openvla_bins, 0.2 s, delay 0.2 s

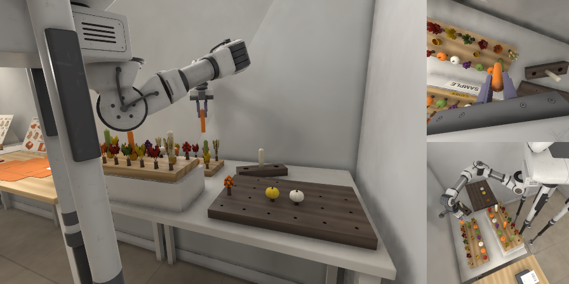R -53 -131 1037, 4 97 23, 99 -7 11, 21. Base. Camera 382, -5 -97 -23

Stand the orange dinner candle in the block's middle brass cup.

103 150 138 128 128 128 36 128 128 128
